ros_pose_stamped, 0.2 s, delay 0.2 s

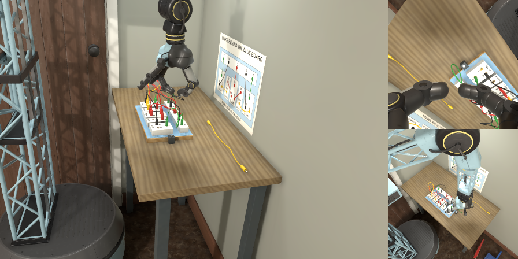R 478 -311 225, 8 5 -100, -75 66 -3, 14, tips 0 -19 158, 30 124 157, 0 18 160, -30 123 158. Camera 266 -1342 616, 24 86 -44, 97 -23 8
pose: {position: {x: 0.4784, y: -0.3114, z: 0.2254}, orientation: {x: -0.411, y: 0.911, z: 0.007, w: 0.047}}
gripper: {position: 0.0138}
thumb: {thumb_x: 0.0000, thumb_y: -0.0194, thumb_z: 0.1577}
index: {index_x: 0.0303, index_y: 0.1245, index_z: 0.1572}
middle: {middle_x: 0.0000, middle_y: 0.0177, middle_z: 0.1604}
ring: {ring_x: -0.0303, ring_y: 0.1235, ring_z: 0.1582}

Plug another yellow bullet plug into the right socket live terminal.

pose: {position: {x: 0.5851, y: -0.3812, z: 0.2246}, orientation: {x: -0.544, y: 0.834, z: -0.035, w: -0.088}}
gripper: {position: 0.0142}
thumb: {thumb_x: 0.0000, thumb_y: -0.0193, thumb_z: 0.1581}
index: {index_x: 0.0303, index_y: 0.1248, index_z: 0.1574}
middle: {middle_x: 0.0000, middle_y: 0.0183, middle_z: 0.1603}
ring: {ring_x: -0.0303, ring_y: 0.1251, ring_z: 0.1570}
